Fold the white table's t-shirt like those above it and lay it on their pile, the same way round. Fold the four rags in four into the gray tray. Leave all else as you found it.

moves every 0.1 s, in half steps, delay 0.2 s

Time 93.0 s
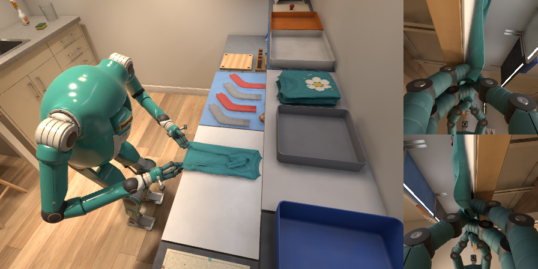C545 R456717414587508548490600502000t500492645i512506647m488499646e339701351 L463717446561507421510400498000t500507646i512492648m488497646e380701549

R498472502507496522500 L498472500503504522500m500509495
R500472502507496522500 L500474500505504522500
R502474500507498524500 L502474500505502524500
R502478498505498524500 L502476500505502524500i500516493
R500478498505498524500 L502478500505502524500
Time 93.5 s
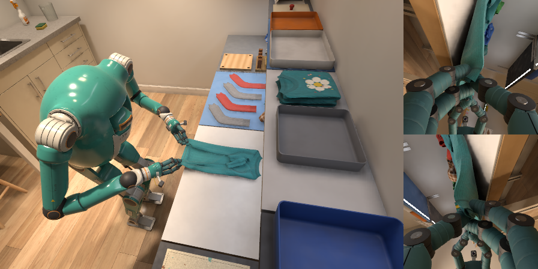C545 R456710414583522552471596506000t500493645i512506647m488498645e338702355 L463710446555522420529404494000t500506646i512492648m488498646e376703545

R502478498507500524500 L502480500505502524500
R504480500507500524500 L502482500505502524500
R502480500505498524500 L502480500505502524500
R502480498505498524500 L502478500505502524500
R502478498507500524500 L502478498505502524500
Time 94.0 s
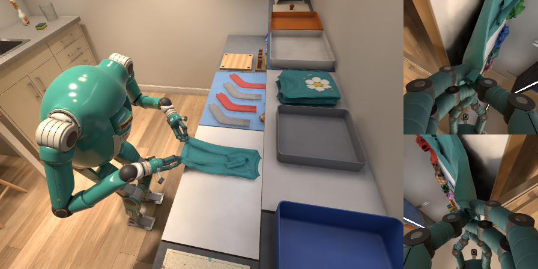C545 R456704414574539555448585511000t500493645i512506647m488497645e346706359 L463704447546539420552415489000t500506646i512492648m488498646e382707538

R502478500507500524500 L502478498505500524500
R502476500505500524500 L502476500505500524500
R502474500505498524500e562492473 L502474500504500526500e560498493
R504474498507500524500e562486466 L502474500505500524500
R504474498507500524500 L502474498505500524500
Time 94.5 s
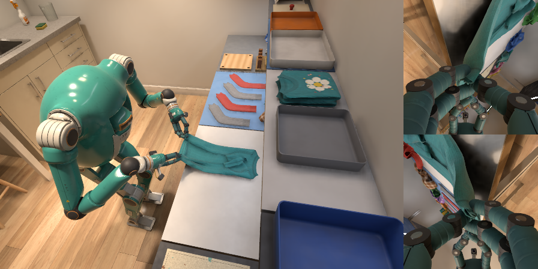C545 R456699414565550557432572514000t500493645i512506647m488497645e356707357 L463699447537550422568428486000t500506646i512492648m488498645e392708535

R502474500505500524500 L500474498505502524500
R502472500505500524500 L502472500505502524500
R502470500505500524500 L502472500507500524500
R502472500505500524500 L502472500507500524500
R502470498507500524500 L502470500505500524500
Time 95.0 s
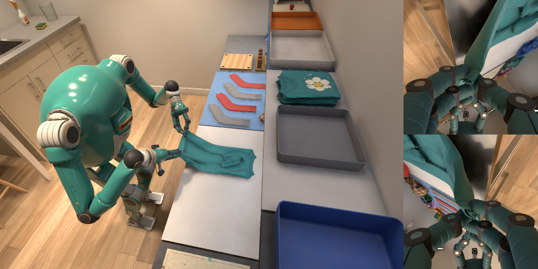C545 R456692414552561560417554517000t500493645i512506647m488497645e373704351 L463692447523561424583446483000t500506646i512492648m488498645e409706532

R502468500507500524500 L502468500505500524500
R502468500505500524500 L502468498505500524500e561476487
R502468500505500522500e555474489 L502470498505500522500e560468503
R502466500505500518500e548466475 L500468500503500518500e557460515
R502466500503500516500e542464474 L500466500503500516500e553456521
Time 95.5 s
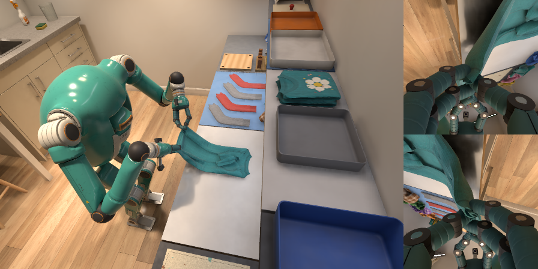C545 R456684414537568563407533519000t500493645i512506647m488497645e390699350 L463684446509568427592467481000t500506646i512492648m488498645e426701528

R500466500503500514500t500528482e539464478 L500464500503502514500e551454521
R502464500503500514500e536460474 L502464500503502514500e549452519
R502462500503500514500e536452466 L502464500503500516500e543458511
R502460500503500514500e536454474 L500460498501500516500e540458504
R500464500503500514500e531460482 L500464498501500514500e537456510
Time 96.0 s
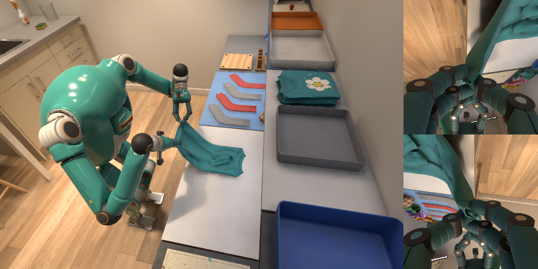C545 R456674414527571565404518520000t500493645i512506647m488497645e401689343 L463675447499571430596482480000t500506646i512492648m488498645e441689533

R500466500503500512500e525458477 L502466500503500512500e534460508
R500472500503500510500e517464479 L502472502501500510500e524472499
R502478498504500508500m500482488 L500478500502500506500
R502488500 L500490500502500504500t500485492
R500496500 L500496500
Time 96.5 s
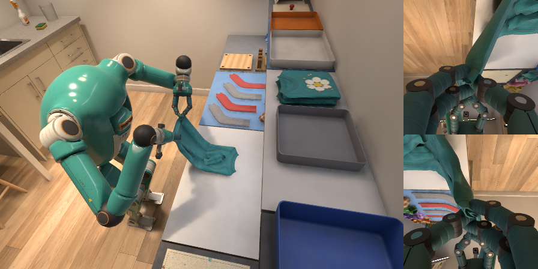C545 R456666414519572567402506520000t500493645i512506647m488496645e409678337 L463666446490572431598494480000t500505646i512492648m488499645e450679534

hold
hold
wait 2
R496500502 L496500500
R492500502 L490500501
R484500503500500502500 L484500503500500502500
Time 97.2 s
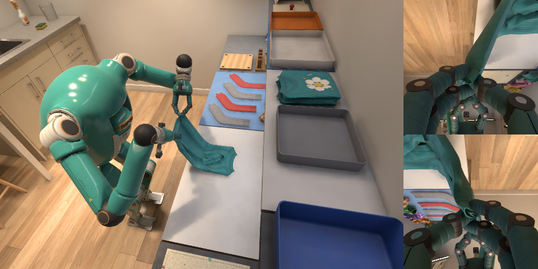C545 R456665414518571568402505520000t500493645i512506647m488496645e410677337 L463665446490572432598495480000t500505646i512492648m488499645e451678533

R480500505 L480500505
R476500505500500502500 L476500507500500502500
R472500506500500504500 L474500506500500502500
R472500506 L472500506500500502500
R472500506500500502500 L472500506502500504500
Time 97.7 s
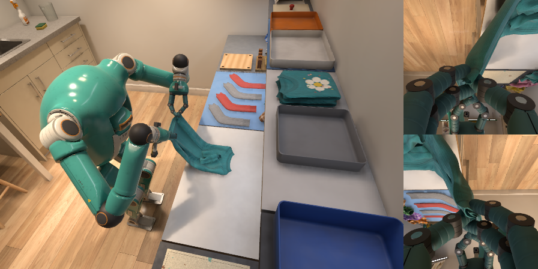C545 R450665415516572568402503520000t500493645i512506647m488496645e408677336 L457665448489572431598496480000t500505646i512492648m488499645e450679535

R472500506502500502500 L472500504e497494516
R472500506502500504500 L472500504e498484528
R474500504 L474500506500500502500e497488524
R478500505500500502500 L478500507500500504500
R484500503 L484500503
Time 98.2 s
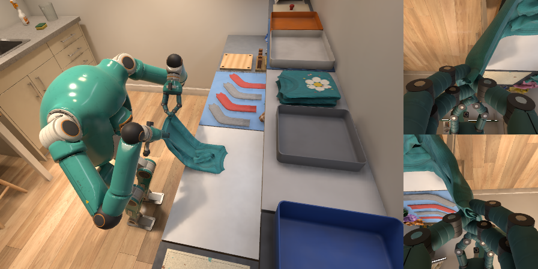C545 R443665416515572568402501520000t500493645i512506647m488496645e406678335 L450665449487572432598498480000t500505646i512492648m488499645e449677540

R488500503 L488500501
R494500502500500502500
hold
hold
hold
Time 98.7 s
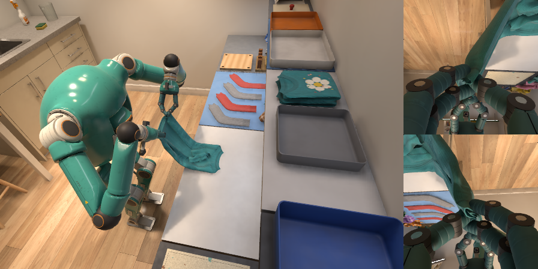C545 R440665417514572568402500521000t500493645i512506647m488496645e406678335 L447665450486572432598500480000t500505646i512492648m488499645e448677540

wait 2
R512500497 L510500499500500502500
R522502495502500502500 L522502495
R532504494502500504500 L535504492502500504500
R539504492 L539504492
R541506490500500504500 L541506492502500504500
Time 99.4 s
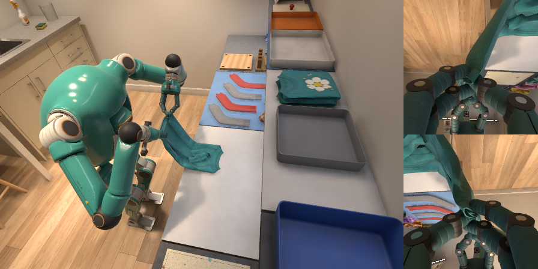C545 R442665416514572568402499521000t500493645i512506647m488496645e406678335 L449665449486572432598500480000t500505646i512492648m488499645e448677540

R541508490e511502511 L541508492
R541508492502500504500 L541508492500500504500
R541508492502500504500 L541508492500500504500
R539512492500500506500 L539510490502500506500
R537514492502502508500 L539514492502500506500
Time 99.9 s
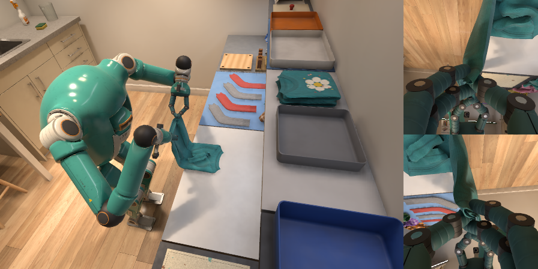C545 R453667414511572569402495520000t500493645i512506647m488496645e409678337 L460667447483572433598505480000t500505646i512492648m488499645e451676537

R539516490502502508500 L539518492502498508500
R539518490502500508500 L539518492502498508500
R537520492502500508500 L537518492502500508500
R535522492502500508500 L537522492502500508500
R535522492502500508500 L537522492502500508500
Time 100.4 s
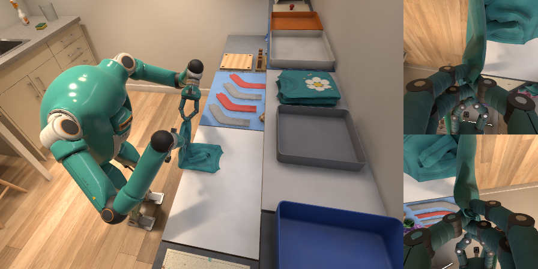C545 R464671412506571570403488520000t500493645i512506647m488496644e413677339 L470671445478571434597512480000t500505646i512492648m488499645e453675534

R535522492502502508500 L534520494504500508500e507502478
R535522492501502510500 L534522494503500510500
R534524494503500510500 L535524492501500510500
R534524494503500510500 L533526492501498510500
R533526492501500510500 L532526494503498510500
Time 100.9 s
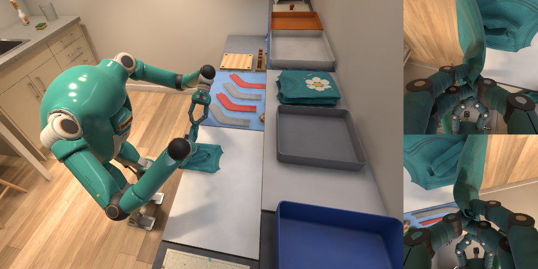C545 R473677410500570571404479520000t500493645i512506647m488495644e416676342 L480677443471570435596521480000t500505646i512492648m488499645e455675528

R533526492501500510500 L532528494503500510500
R530528494501502510500 L532528494501500510500
R530530494501502510500 L530528494501500510500
R530528494501500510500 L528528494503500510500
R524526493502500508500 L526526494504498508500
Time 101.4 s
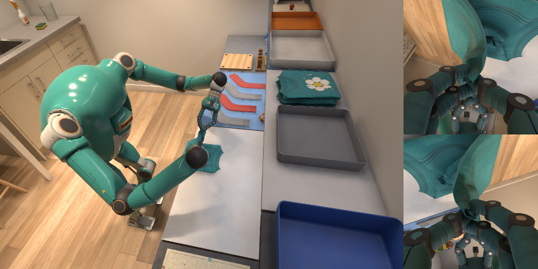C545 R482684408492568573407469519000t500493645i512506647m488495644e421674345 L489684441464568436593531480000t500505646i512492648m488499645e458674523

R518520495502500506500 L520520495502498506500
R510510499 L510510499
L502504500
R500500500498502500500
hold
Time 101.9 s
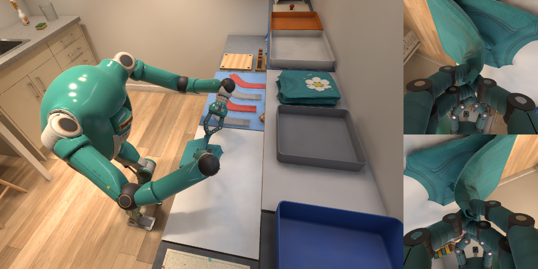C545 R487690407488566574409463518000t500493645i512506647m488495644e424672349 L494690440459567437591538481000t500505646i512492648m488499645e460672518

hold
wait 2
R502500500
R506506498502500502500 L506504500500500502500
R510510499504500504500 L512510499500500504500
R516516497504500506500 L516516497498500506500
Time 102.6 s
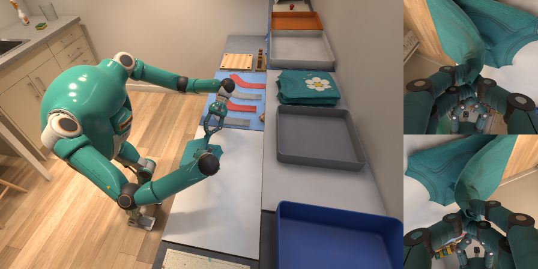C545 R488690407488567574409463519000t500493645i512506647m488495644e424672349 L494690440460567437591537481000t500505646i512492648m488499645e460672518

R520520497504502506500 L520520495498498508500
R520522497504502506500 L520522495498498508500
R520522495506502506500 L518522497500498508500
R518522495506502506500 L518522497500498506500
R516524497504502506500 L518524497498498506500
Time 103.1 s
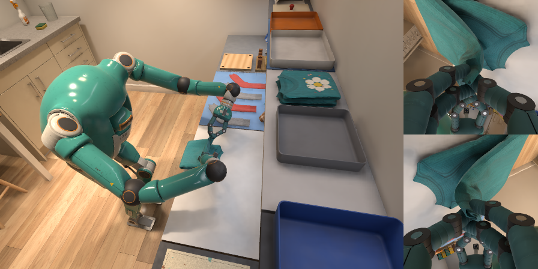C545 R493695406485562577412456518000t500493645i512506647m488495644e428671353 L500695439456563436588544482000t500505646i512492648m488499645e462671513

R516524497504502504500 L516526497498498506500
R516524497504502504500 L516524497500498506500
R514526497504502504500 L514524497500498506500
R512524497502502504500 L512526497500498506500
R512526497502502506500 L512526497500498506500
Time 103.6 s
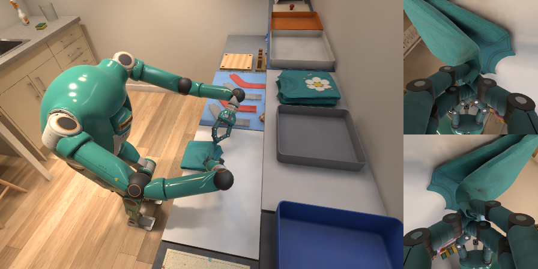C545 R497701405483559579414452518000t500493645i512506647m488495644e431669356 L504701438453559434586548482000t500505646i512492648m488499645e463669509

R512526499504502506500 L512526499500500506500
R510524499m500484490 L510524499500500504500
R508518498502500502500 L508518498500498502500
R504510498 L504510498
hold
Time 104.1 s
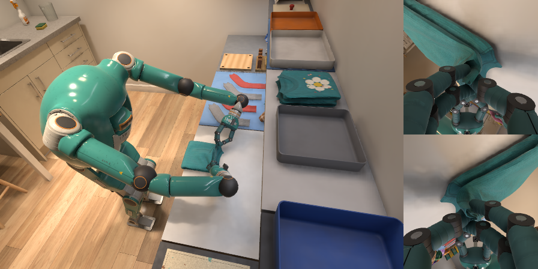C545 R500708405482556581417448517000t500493645i512506647m488494643e436665362 L506708438451556434583552483000t500505646i512492648m488499645e465665502

L500500500500500500500
L500500500
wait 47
R494500502502500502500 L494500502500500504500
R488500503502500504500 L488500503
R484500503500500504500 L486500503500500504500
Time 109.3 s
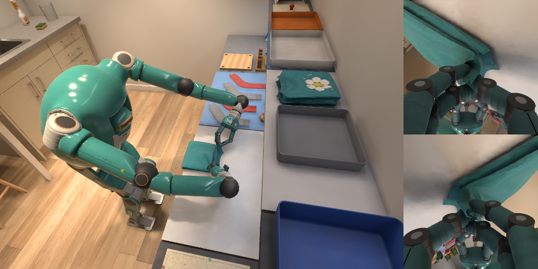C545 R500708405481556581417447517000t500493645i512506647m488494643e437663364 L507709438451556433583552483000t500505646i512492648m488499645e465664500

R486500503500500504500 L486500503502500504500
hold
R498500500502500502500 L498502500500500502500
L500500500
hold
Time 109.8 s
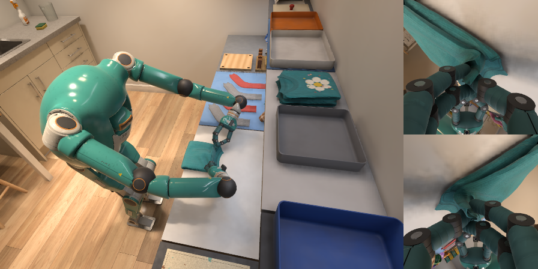C545 R497709405480555581418445517000t500493645i512506647m488494643e434667361 L503709438449555434581556483000t500505646i512492648m488499645e464668503

hold
R500498500m500485490 Li500516493m500507497
R500496498t500517490i500487492m500496496 L502498502t500495495i500507495m500499499
R500496496t500494498i500508498m500519502 L502496502t500513499i500490498m500483501
R500496496t500479501i500522500m500534504 L502496502t500522500i500479499m500475502
Rt500473502i500524500m500535504 L502496502t500526501i500478499m500473502
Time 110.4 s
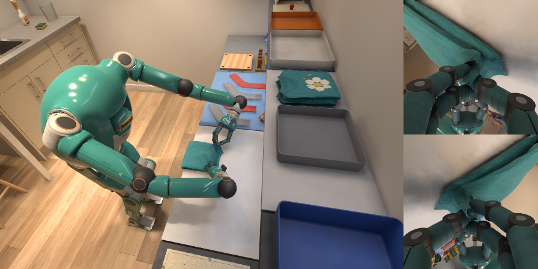C545 R497708405479554581419444516000t500493644i512507647m488495643e435667361 L504708439449554434581556483000t500506645i512491648m488498645e464667503

R500496498t500469503i500520500m500537505 L502496504i500483500m500481501
R500496496t500488501i500509500m500515501 L502496504t500508500i500493500m500491500
Rt500498500i500502500m500504500 Li500499500
Rt500503500i500499500 L502498502t500499500
Lt500499500
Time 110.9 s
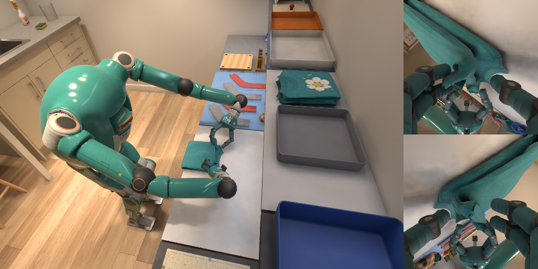C545 R497707404479554581419444516049t500465645i512532646m488532646e435666361 L504707439449554434581556483046t500532646i512469647m488470647e464667504

L500500500
hold
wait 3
R500492496498500496500t500493500i500507500m500507500 L500492504500500496500t500507500i500494500m500494500
R496484492496500492500 L500484508501502490500i500493500m500493500
R493474488495500486500e474522472 L499474514499502484500t500506500
